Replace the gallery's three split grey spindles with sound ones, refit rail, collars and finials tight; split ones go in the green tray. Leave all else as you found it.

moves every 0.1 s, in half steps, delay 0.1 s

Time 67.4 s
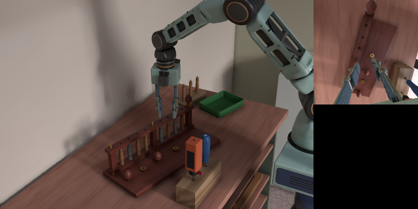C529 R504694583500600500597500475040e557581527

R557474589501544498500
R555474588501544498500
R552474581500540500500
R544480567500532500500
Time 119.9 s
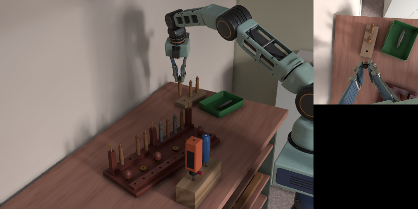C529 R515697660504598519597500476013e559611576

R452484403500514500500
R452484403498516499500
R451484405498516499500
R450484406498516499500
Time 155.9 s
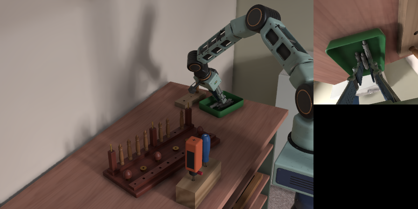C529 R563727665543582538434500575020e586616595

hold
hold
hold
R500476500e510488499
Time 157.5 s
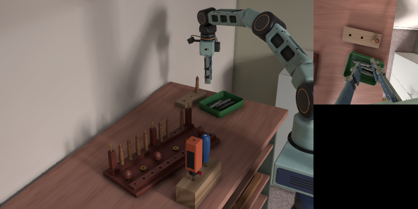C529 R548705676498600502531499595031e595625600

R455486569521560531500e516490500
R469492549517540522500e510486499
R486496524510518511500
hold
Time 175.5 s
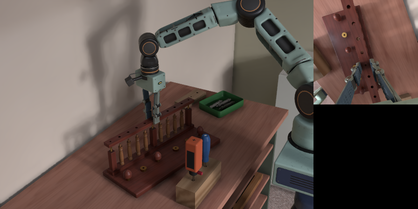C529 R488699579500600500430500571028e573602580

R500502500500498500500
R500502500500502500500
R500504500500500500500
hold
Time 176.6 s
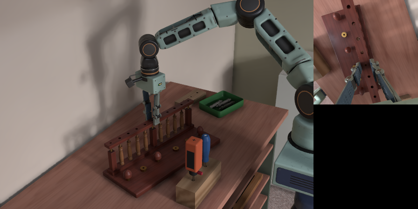C529 R488700579500600500429500571028e572603580

R500514500
R500512500
R500510500
R500510500
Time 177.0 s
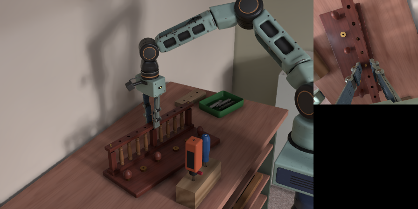C529 R488703579500600500429500571028e572604581

R500512500
R500514500
R500514500
hold
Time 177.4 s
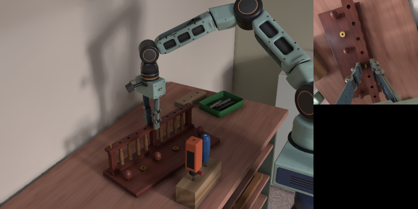C529 R488705579500600501429499571028e571605581

R500506500
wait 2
R500504500500500500513
R500502500
R500500500
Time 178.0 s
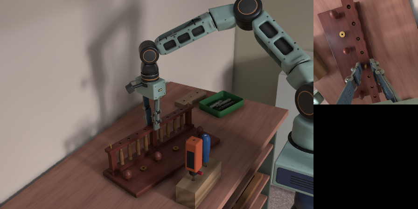C529 R488705579500600501429500571029e571605581

hold
hold
hold
hold
hold
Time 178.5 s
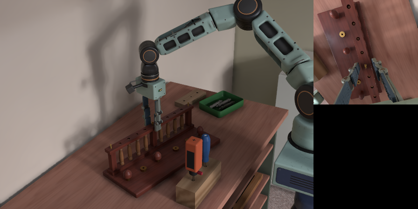C529 R488705579500600501429500571041e571605581

R500476500
R503454499e514484496
R517442498
R535448495500500500496
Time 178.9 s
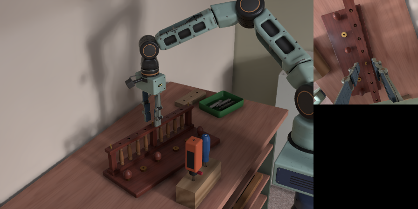C529 R489699579500600501429499571041e572603581

R560488489
R577534487
R572558488
R552560491e523506516
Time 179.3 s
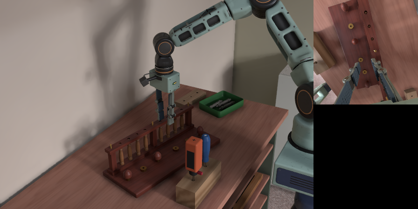C529 R503699577499600501429499571037e583595580

R532564493
R515562497
R505556499
R501546498
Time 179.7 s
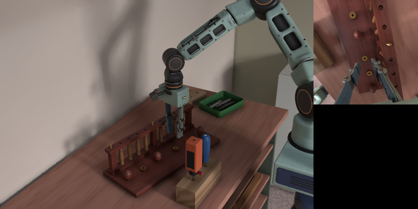C529 R509713576500600501429499571037e585598583

R500526500
R500508500
hold
hold
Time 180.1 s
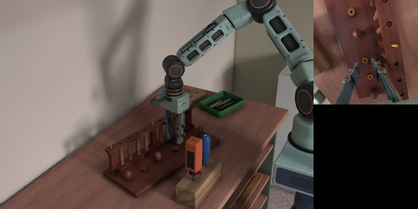C529 R509718576500600501429500571037e582600584

R501516498
R503532499
R503534499
R503530499e494520510
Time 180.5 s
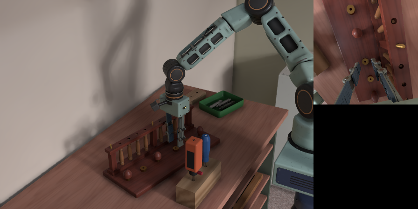C529 R509722575500600501429500571037e581602585

R503526499e497518510
R503520499
R500510500
R500504500
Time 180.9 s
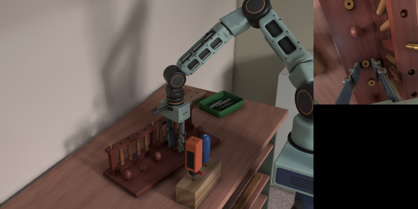C529 R510727575500600501429500571037e580605586

hold
R500500500500500500476
hold
hold
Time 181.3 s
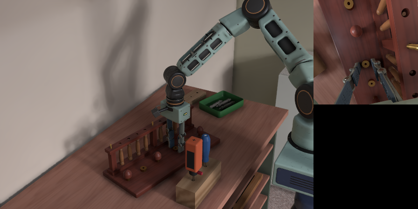C529 R510728575500600501429499571032e580606586

hold
hold
hold
hold
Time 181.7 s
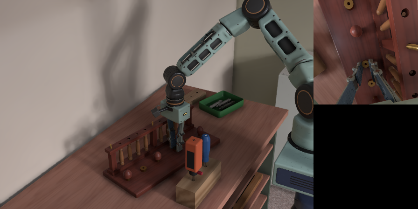C529 R510728575500600501429499571021e580606586

hold
R500474500500500500490
R500444500
R500422500
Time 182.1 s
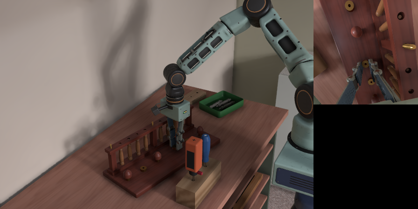C529 R509724575500600501429499571021e580604586

R497414501
R485412503e520470486
R469416505e503484490
R437430512e473504491
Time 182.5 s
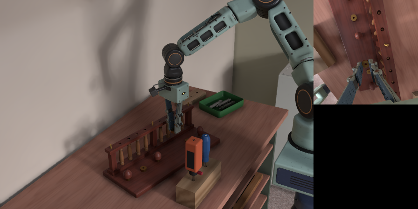C529 R507705576499600501429499571021e586596582

R414448517
R416466513
R436480511
R466490506
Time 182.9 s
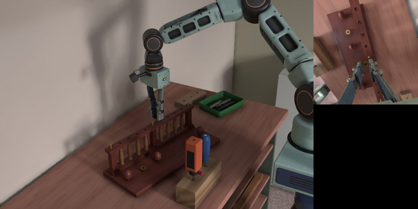C529 R491694579501600500429500571021e577599580

hold
hold
hold
R499510502
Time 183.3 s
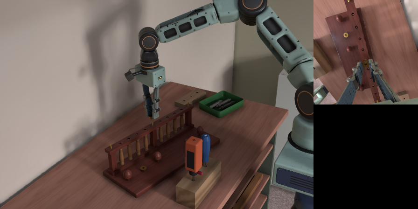C529 R488693579500600501429499571021e573600579

R499520502
R500522500
R500518500
R500516500
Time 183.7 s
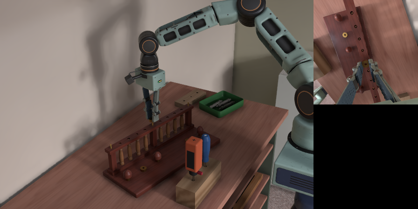C529 R488697579500600501429500571021e573601580

R500514500
R500508500
hold
hold
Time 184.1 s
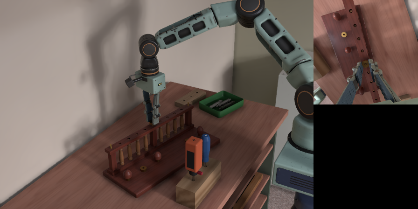C529 R488700579500600501429499571021e572602580

R500510500
R500518500500500500513
R500514500
hold
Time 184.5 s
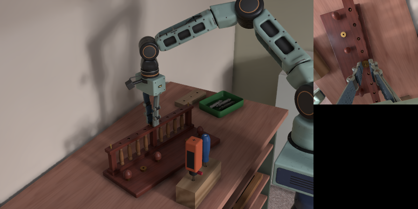C529 R488702579500600501429500571025e572603580

hold
R500500500
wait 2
R500478500e506498501
R499458497500500500503
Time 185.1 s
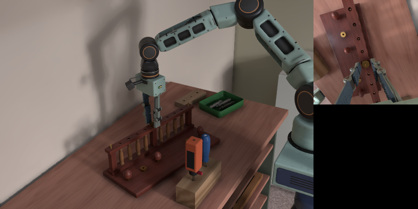C529 R488702579500600501429500571034e572603580

R494458478
R487472451
R481498426
R477520412
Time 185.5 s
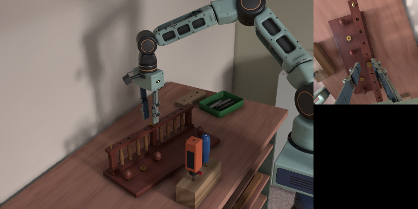C529 R486694572500600501429499571037e572600578

R475532407e458510478
R474534409
R479540425
R486548445
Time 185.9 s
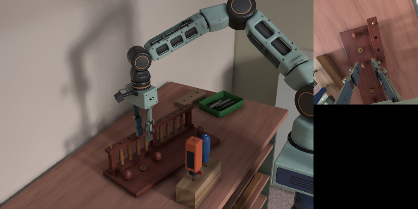C529 R481701552500600501429499571037e563601572

R491556464
R496556484
R499552495497500501500
R500544500
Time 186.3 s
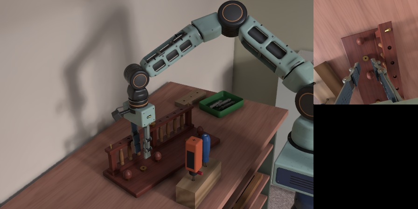C529 R479713545500600501429500571037e556606569

R500524500
hold
R500500500
hold
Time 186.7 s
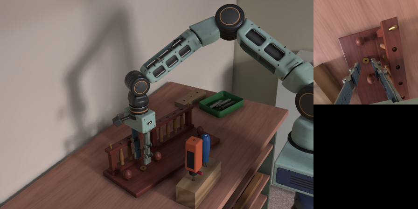C529 R479718545500600500429500571037e554609570

R500502500e500506504
R502516501e499512506
R502532504e493518505
R502536501e491518504
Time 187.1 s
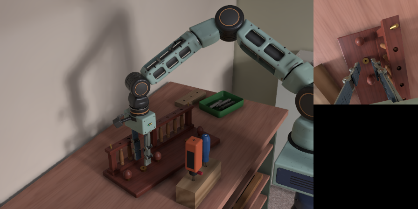C529 R479720546500600500429500571037e554610571

R500530500
R502524501
R500522500
R500512500
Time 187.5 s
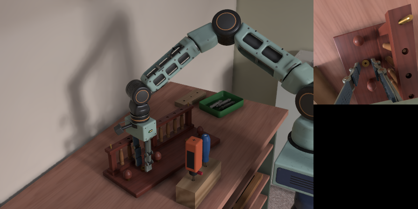C529 R480727546500600500429500571037e552614571

hold
hold
R500500500500500500476
hold
